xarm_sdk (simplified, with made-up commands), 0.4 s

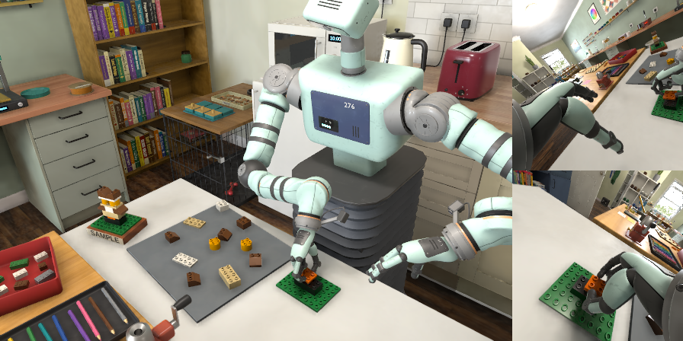R 437 143 40, 1 30 -96, 100 -1 0, 17, tips 14 19 91, 14 58 92, 5 38 54. L 465 357 200, 10 -39 -91, -82 48 -30, 81, tips 13 10 103, 18 -89 104, 3 -90 105. Base. Camera 1036 581 739, -62 -62 -48, -69 72 -5
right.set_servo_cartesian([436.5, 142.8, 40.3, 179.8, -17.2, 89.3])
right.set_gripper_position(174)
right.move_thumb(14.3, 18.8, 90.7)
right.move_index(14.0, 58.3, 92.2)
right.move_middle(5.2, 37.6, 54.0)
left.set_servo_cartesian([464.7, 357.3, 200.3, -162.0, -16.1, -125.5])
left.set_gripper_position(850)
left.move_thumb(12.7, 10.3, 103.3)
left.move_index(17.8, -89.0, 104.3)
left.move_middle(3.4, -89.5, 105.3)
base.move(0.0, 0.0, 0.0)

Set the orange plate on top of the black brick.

right.set_servo_cartesian([434.9, 143.5, 35.0, 179.7, -17.1, 89.4])
right.set_gripper_position(14)
right.move_thumb(14.0, 20.9, 89.4)
right.move_index(15.2, 53.6, 90.3)
left.set_servo_cartesian([464.9, 357.0, 200.1, -162.0, -16.1, -125.5])
left.move_thumb(12.7, 10.2, 103.3)
left.move_middle(3.4, -89.4, 105.3)
base.move(0.1, 0.2, 0.0)
